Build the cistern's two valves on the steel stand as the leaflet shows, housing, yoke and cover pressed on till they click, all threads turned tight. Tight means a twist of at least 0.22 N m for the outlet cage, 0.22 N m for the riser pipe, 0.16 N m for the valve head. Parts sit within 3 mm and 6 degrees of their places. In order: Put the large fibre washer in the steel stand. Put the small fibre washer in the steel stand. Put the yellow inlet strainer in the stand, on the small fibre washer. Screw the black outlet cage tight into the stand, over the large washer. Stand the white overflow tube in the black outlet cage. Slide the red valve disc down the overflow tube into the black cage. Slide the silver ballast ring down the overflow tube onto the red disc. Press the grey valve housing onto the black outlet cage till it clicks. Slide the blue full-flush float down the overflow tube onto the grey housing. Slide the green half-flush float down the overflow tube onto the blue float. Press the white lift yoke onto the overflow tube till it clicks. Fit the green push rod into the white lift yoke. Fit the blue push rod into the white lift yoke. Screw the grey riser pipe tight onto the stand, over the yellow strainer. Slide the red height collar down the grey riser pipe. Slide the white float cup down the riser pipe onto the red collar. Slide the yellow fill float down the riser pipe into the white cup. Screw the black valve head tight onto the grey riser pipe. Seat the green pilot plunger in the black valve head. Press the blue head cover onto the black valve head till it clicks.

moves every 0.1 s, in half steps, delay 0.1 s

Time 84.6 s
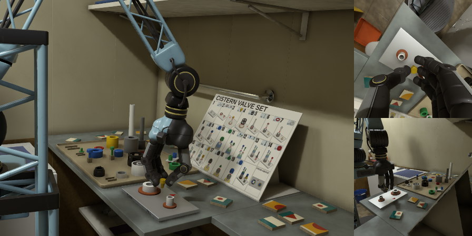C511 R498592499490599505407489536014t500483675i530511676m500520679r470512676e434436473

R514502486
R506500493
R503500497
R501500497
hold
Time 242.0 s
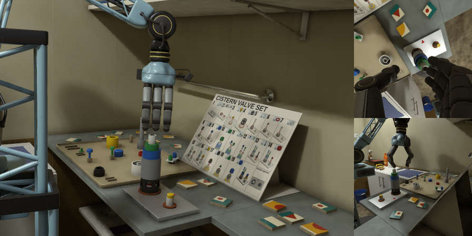C511 R489558527500600493505493400068t500453676i530545678m500545678r470545678e380450517

R520536600502518499500e520558568
R520546596502518499500e522562564
R522552595502518499500e525562561
R521558593504518498500e526562556
R521558591504518498500e527562554
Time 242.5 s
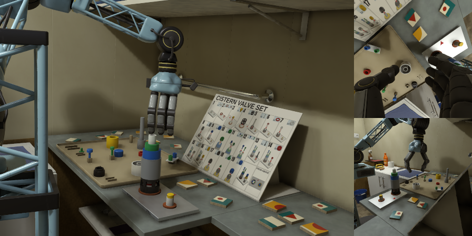C511 R493567550499600492490492401069t500453676i530545678m500545678r470545678e385465534

R521558591504518498500e527562549
R522556590504518498500e530564546
R522556590504518498500
R522556588504518498500
R519550583504516498500
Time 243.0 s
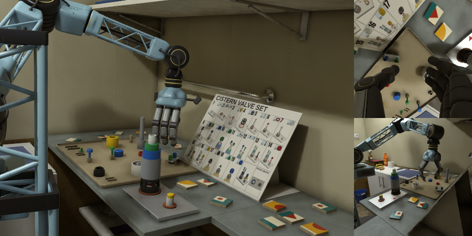C511 R498581573498600493474493404069t500453676i530545678m500545678r470545678e392482547

R519544572504514498500
R516534558504512498500
R513528547502510499500
R509518531502506499500
R504512520502504499500
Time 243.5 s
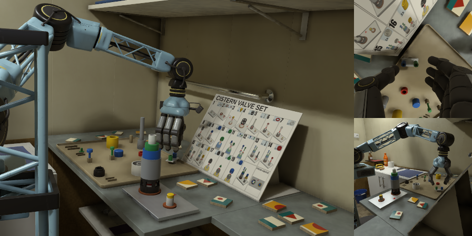C511 R502592590498600494463494407069t500453676i530545678m500545678r470545678e399495553

hold
hold
hold
hold
hold
R501506502
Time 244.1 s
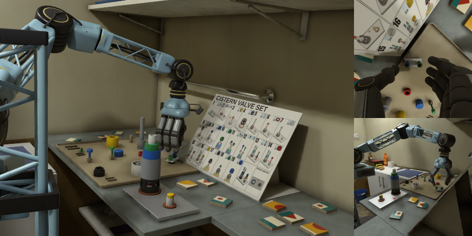C511 R503593593498600495461495408069t500453676i530545678m500545678r470545678e400496554

R501514502
R501528502e501518508
R500534500e500522511
R500536500
R500530500
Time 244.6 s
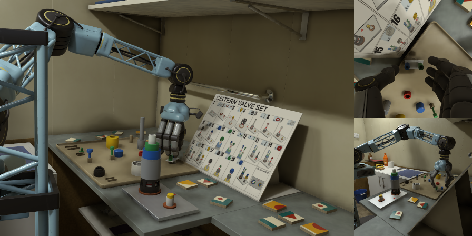C511 R503597593498600495461495408069t500453676i530545678m500545678r470545678e400499555

R501520497
R499512498
hold
hold
R500500500t500502500i500498500m500498500r500498500
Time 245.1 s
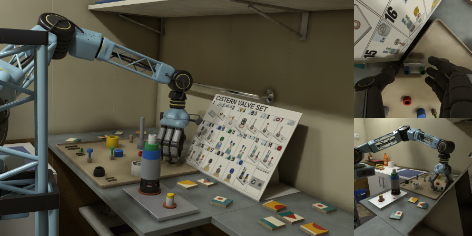C511 R503603593498600495461495408069t500453676i530545678m500545678r470545678e401501556

Rt500505500i500495500m500495500r500495500
Rt500509500i500491500m500492500r500491500
Rt500511500i500489500m500489500r500489500
Rt500512500i500488500m500488500r500488500
Rt500502500i500499500m500499500r500499500
Rt500509498i500498499m500496499r500498499
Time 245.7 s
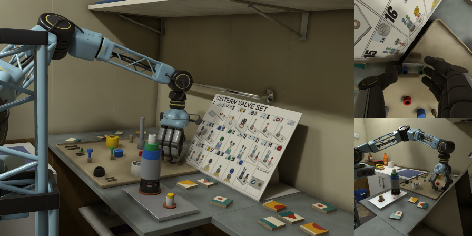C511 R503603593498600495461495408053t500461676i530536678m500537678r470536678e401501556

Rt500518495i500495498m500490497r500495498
Rt500523493i500491498m500486497r500491498
Rt500520493
Rt500520494i500492498m500477495r500492498
Ri500494499m500473494r500494499
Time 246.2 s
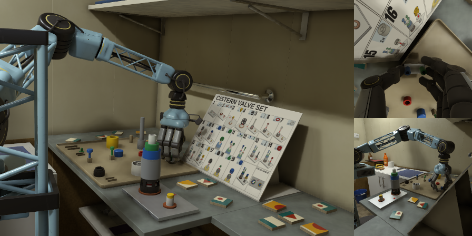C511 R503603593498600495461495408050t500469674i530527676m500542679r470527676e401501556

Ri500495499r500495499
Ri500497500m500472494
R500496500i500498500m500471494r500498500
R500486500
R498470494500498500500
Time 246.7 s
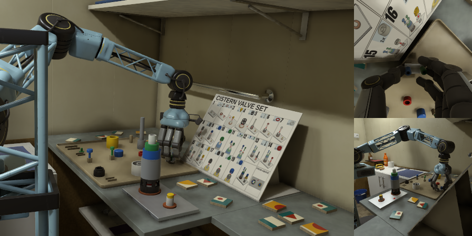C511 R503603593498600495461495408050t500470674i530520675m500543679r470520675e401501556

R493454483500492500500
R489442463500484500500
R482436440500476500500e471438471
R477436423500470500500e464430465
R470438417501468502500e461426458
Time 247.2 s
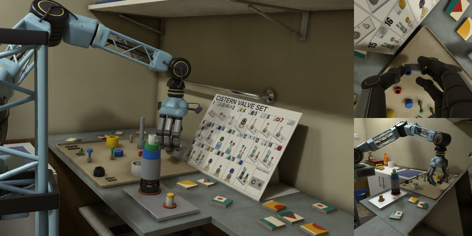C511 R500590584499600495474495404050t500470674i530519675m500543679r470519675e397491552

R470438413498468501500
R469440411498470501500
R470440413498470501500
R469442411498470501500
R472444412498470501500
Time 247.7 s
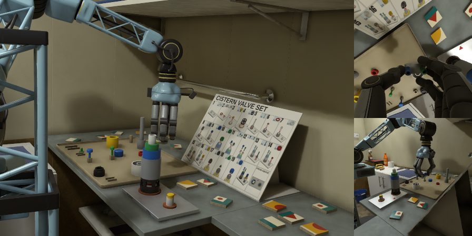C511 R493575562500600496501496400050t500470674i530519675m500543679r470519675e388471539

R468444412498470501500e467434436
R469444411496468500500e467436431
R469446409496468500500e470434424
R472450408498468501500e475436415
R475456404498470501500e478438412
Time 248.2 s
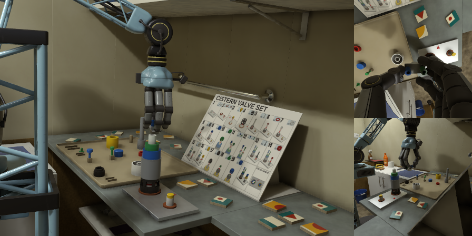C511 R486563542502600496525495403050t500470674i530519675m500543679r470519675e380453520

R476468406498470501500e484446414
R479480413498472501500e489454422
R486492424498476501500e495466437
R490500439496482502500t500517496i500499500m500470493r500499500e498474453
R493502457497488499500
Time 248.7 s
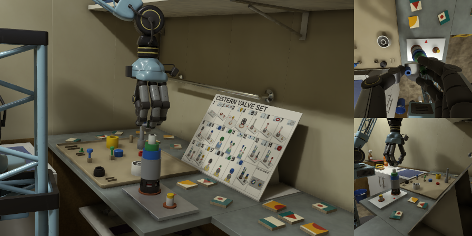C511 R481556519502600497548496413050t500470674i530519675m500543679r470519675e376439499

R497502473497492499500
R498502486
R500500494498498501500
R501500497t500516495m500472493
Rt500515496i500501501m500473494r500501501
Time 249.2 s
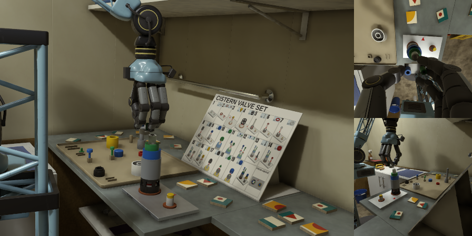C511 R480556513503600496554495416050t500469675i530518675m500542679r470518675e376437493

hold
Rt500514496
Ri500501500m500474494r500501500
Rt500513497m500476495r500501500
Rt500512497i500501500
Ri500501500m500474494r500501500
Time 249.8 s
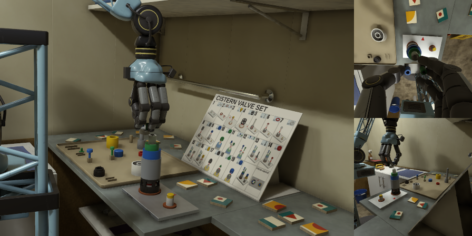C511 R480556512503600495554495416050t500469676i530520676m500542679r470520676e377437494

hold
Rr500501500
hold
hold
R503500503
R509500507499500498500t500514496
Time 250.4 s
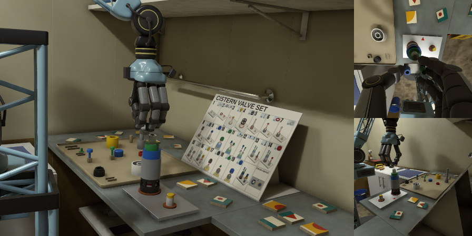C511 R480556512503600495554495416050t500468676i530521676m500541679r470521676e377437494

R520502511497500497500
R523502514494502496500
R522504512
R515506511
R508506503499500498500
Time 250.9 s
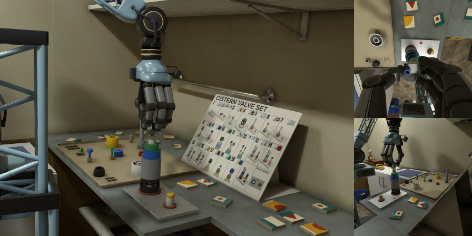C511 R485557515505600492554491416050t500468676i530521676m500541679r470521676e378439499

R503506501
R500506500
R500506500
R500506500
R498506501
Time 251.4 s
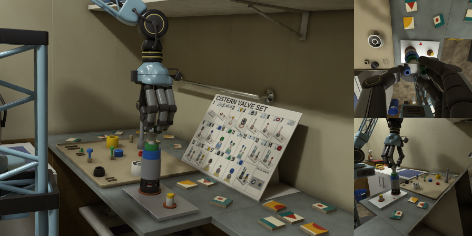C511 R486558516505600492553490416050t500468676i530521676m500541679r470521676e379440501

hold
hold
hold
R500504500
R500508500
R500510500
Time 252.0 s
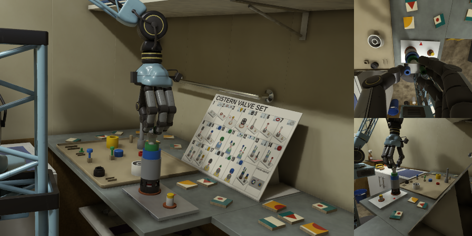C511 R486559516505600492553490416050t500468676i530521676m500541679r470521676e380441502

R500508500
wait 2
R500504500
R500506500
R500508500
R500512500
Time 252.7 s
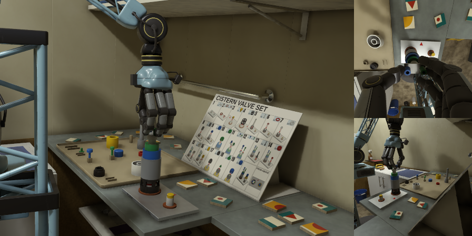C511 R486561516505600492554491416050t500468676i530521676m500542679r470521676e380441502

R500514500
R498518501i500499500m500473494r500499500
R498518501t500514497
R498520501t500520494m500477497r500498500
Ri500499500
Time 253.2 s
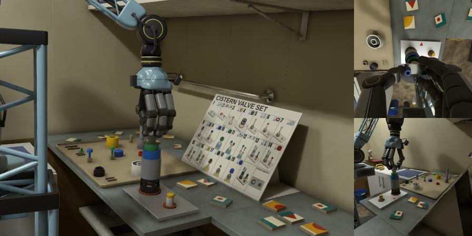C511 R485562516506600492553490416050t500469675i530520676m500542678r470521676e380441503

R500518500
hold
Rt500515496
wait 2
Rt500513496i500501500m500475496r500501500
R501512497
R501508497
R501502497
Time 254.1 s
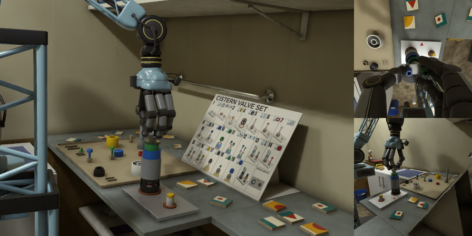C511 R485562516506600492553490416050t500472674i530520676m500545679r470520676e380441503

R501498497t500515496i500499500m500474496
R503496497
R503496497t500516495r500499500
R501496497
Rt500515495i500501500m500477496r500501500
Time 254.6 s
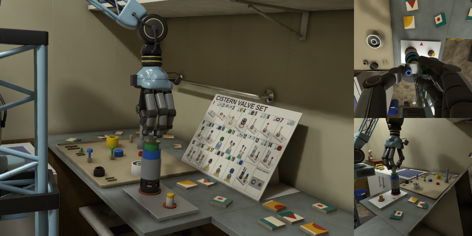C511 R486561516505600492553491416050t500471675i530519676m500544680r470520676e380441502

Rt500514496i500502500
Rt500513496m500478496r500502500
hold
Rt500514496
R502500499t500507498m500489499
R502502499t500501500m500499500
Rt500499500m500501500
R499504498i500501500r500501500
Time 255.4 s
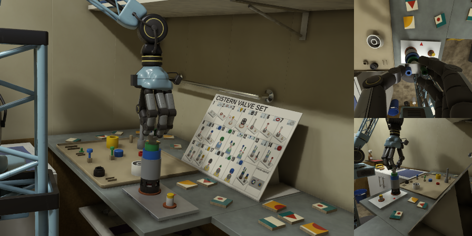C511 R486561516505600492553491416052t500470675i530521676m500545680r470521676e380441502

R499502498t500499500i500502500m500501500
Rm500501500r500502500
Rt500495500i500506501m500505500r500506501
Rt500489500i500514501m500507498r500514501
Rt500483500i500518502m500508498r500518502
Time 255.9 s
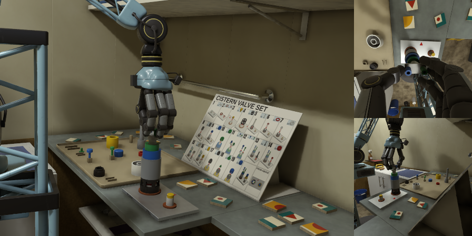C511 R486562516505600492553491416059t500466675i530525676m500548680r470525676e380441502

Rt500488500i500516501r500516501
Ri500510501m500503499r500510501
Ri500505500m500500499r500505500
R500492500m500498500
R500482500t500501500i500499500m500499500r500499500
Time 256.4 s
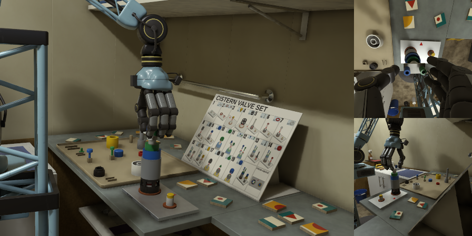C511 R486562516505600492553490416078t500453675i530543678m500554678r470543678e380441502

R500464500t500505500i500495500m500496500r500494500
R499450503t500508500i500491500m500493500r500491500
R494450511499498503500t500511500i500489500m500490500r500489500
R488464522496498506500t500511500i500488500m500488500r500488500
R478486546494496511500t500511500i500490500m500488500r500490500
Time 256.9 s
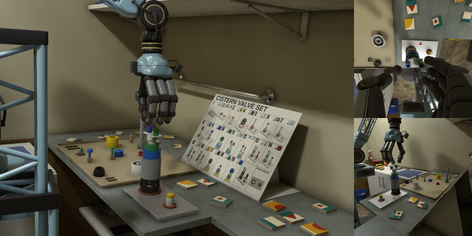C511 R485551517505600492554491416062t500461675i530534678m500546678r470534678e378439498

R469504567491492515500t500509500i500496500m500488500r500495500
R462520581489490515500t500504500i500496500m500488500r500497500
R456532588489490515500t500504500m500489500
R453540591489490515500t500504499i500497499m500499499r500496499
R455544590489490515500t500500501i500500501m500499500r500499500
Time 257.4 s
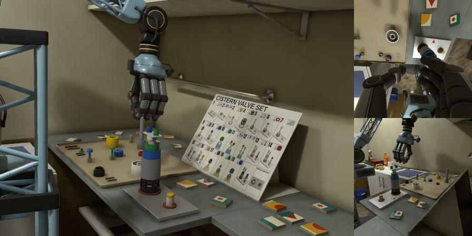C511 R477554533495599484560490421036t500470675i530526678m500530678r470527678e378445509

R455548590491490515500t500501500i500500501m500498500e504552568
R456550588491490515500t500504499i500498500m500497500r500499500e504554566
R456550588493490514500t500513496i500493498m500493499r500494499e505554563
R456550588492490512500t500500501i500500499m500499500r500501500
R456552588490490513500i500502500m500499500
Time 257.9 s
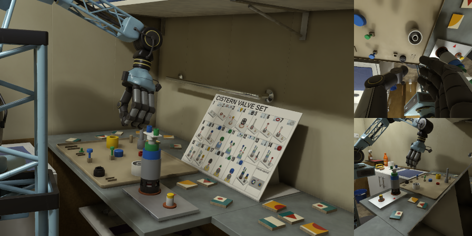C511 R464567557485595473569490428024t500478674i530522677m500525677r470523677e378458526

R456552588490490513500m500501501r500503501
R458552587490492513500i500502501
R457550585492492512500
R460546580491492510500t500499500
R465540571493492509500
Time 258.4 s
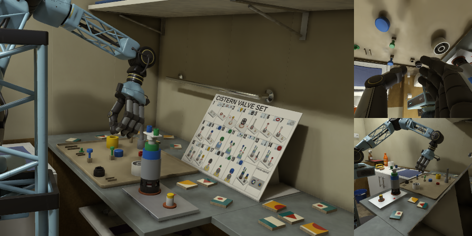C511 R452580579478590462576491436030t500473676i530526678m500526678r470525678e380474540

R474534556495494509500e510552535
R480526545496496506500
R484518530497498503500
R491510519499498503500
R497504508
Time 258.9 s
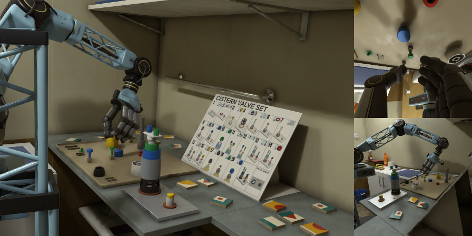C511 R446587591476586456579491440031t500472676i530526678m500526678r470525678e382486549

hold
R500500500
hold
hold
hold
R500506500
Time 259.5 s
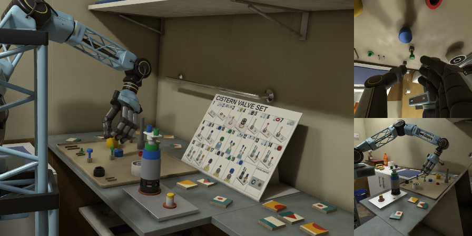C511 R446587591476586456579492440031t500472676i530526678m500526678r470525678e382487549

R501516502
R501530502
R499538503
R498540501
R500534500
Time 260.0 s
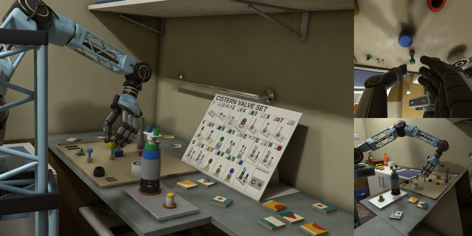C511 R446592592476586456579492440031t500472676i530526678m500526678r470525678e383490551

R500524500
R500514500
hold
hold
Rt500502500i500498500m500498500r500498500
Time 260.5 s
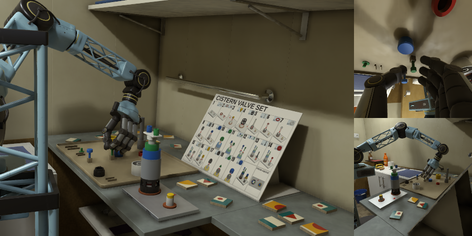C511 R446598592476586456579492440031t500472676i530526678m500526678r470525678e383492552

Rt500506500i500495500m500495500r500495500
Ri500495500m500495500r500495500
Rt500506500i500495500m500495500r500495500
Rt500506500i500495500m500495500r500495500
Rt500506500i500495500m500495500r500495500
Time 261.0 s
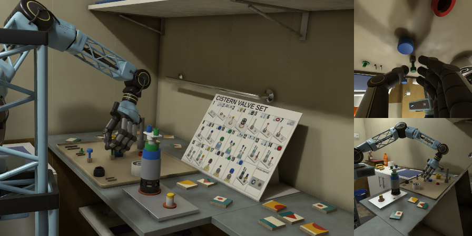C511 R446598592476586456579492440020t500478676i530521678m500521678r470521678e383492552

Rt500506500i500495500m500494500r500495500
Rt500502500i500495500m500498500r500495500
Rt500502499i500499500m500498499r500499500
Rt500505498i500499499m500496498r500499499
Rt500508496i500499498m500495497r500499498
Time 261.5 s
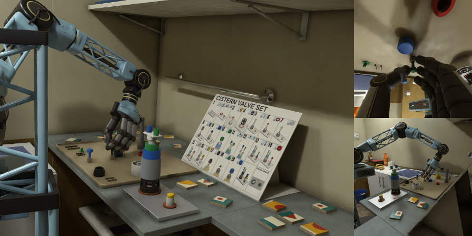C511 R446598592476586456579492440013t500482676i530515678m500518679r470514678e383492552

Rt500507497
Rt500507497i500498499m500493498r500498499
Rt500506498m500492498
hold
hold
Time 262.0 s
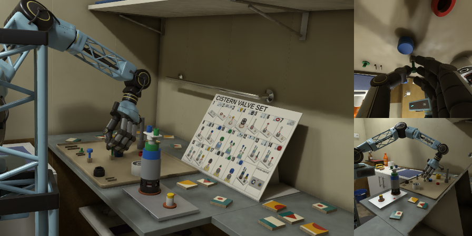C511 R446598592476586456579492440011t500484675i530513676m500519678r470512676e383492552

R499490498
R499478498
R501456497
R504442494500496500500
R516434476500488500500e493464479
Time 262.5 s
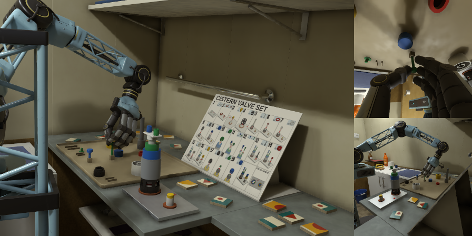C511 R446592592476586456579492440011t500485675i530512676m500519679r470512676e383490551

R528436454498478501500e489458474
R540438434498470501500e491450469
R548442424498464501500e491444463
R552444416498460501500e490442456
R552446416498460501500e489440453
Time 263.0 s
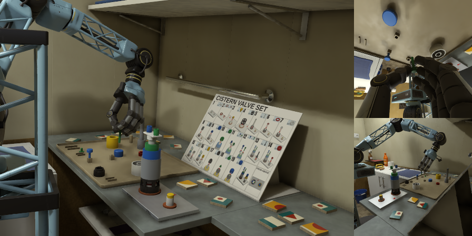C511 R454578579485586452590492457011t500485675i530512676m500519679r470512676e381478543

R552446416500460500500e489438448
R552446416499460498500
R551448414497458499500m500491497
R551450414497458499500
R553450413497460499500
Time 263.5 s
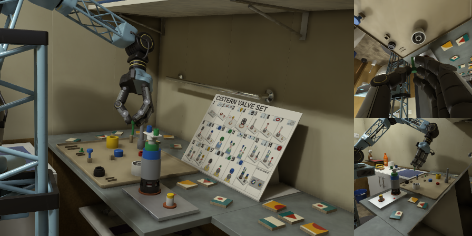C511 R469563556503587450600493494011t500485675i530512676m500519679r470512676e380462530

R553450413499460498500
R549452415499460498500
R548452413499460498500
R543456411499460498500
R537462407499460498500
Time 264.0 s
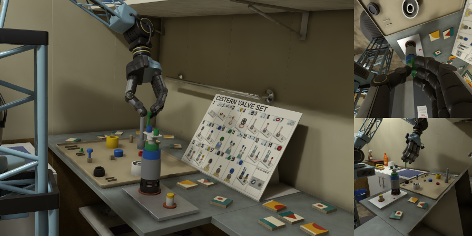C511 R481552537519587454597492524011t500485675i530512676m500519679r470512676e381445510

R527470409497462499500
R522480417497466499500
R513488432497472499500
R507496445499480498500
R502500462499486498500t500504499m500490497
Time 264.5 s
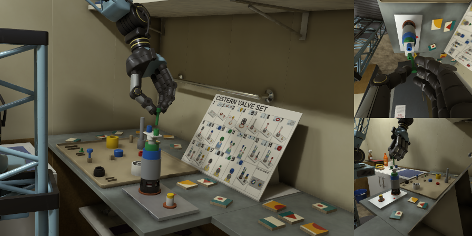C511 R488545514533586462584492554011t500485675i530512676m500519679r470512676e384431482

R502500478500492500500
R501500491
R500500494
R499500498497500499500
hold
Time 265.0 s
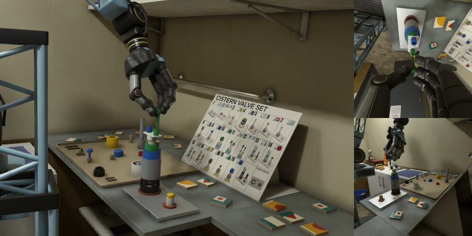C511 R489546510535586464581492558011t500484676i530512676m500518678r470512676e386428472

R500500500
hold
hold
hold
hold
R498500505502500499500
